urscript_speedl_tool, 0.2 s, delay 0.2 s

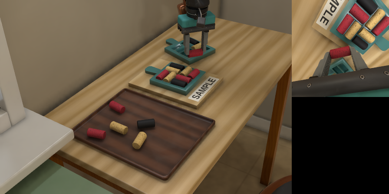R 140 633 1182, 0 100 -1, -96 -1 -27, 48. Camera 729, -2 57 82, 100 4 0

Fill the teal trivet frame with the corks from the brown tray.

speedl(in_tool([-0.150, -0.153, 0.046, 0.00, 0.00, -0.57]), a=5)
rq_move(155)
